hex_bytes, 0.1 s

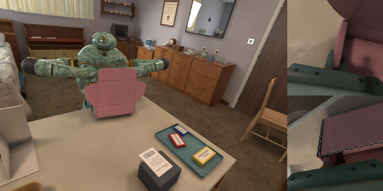R -231 509 762, 21 87 -45, 91 0 42, 9. L -22 510 858, 22 87 -44, -91 1 -42, 9. Base. Camera 550, 6 45 89, 99 -13 0

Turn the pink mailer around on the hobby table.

800800800800800800EEA800800800800800800EF07EE98378A
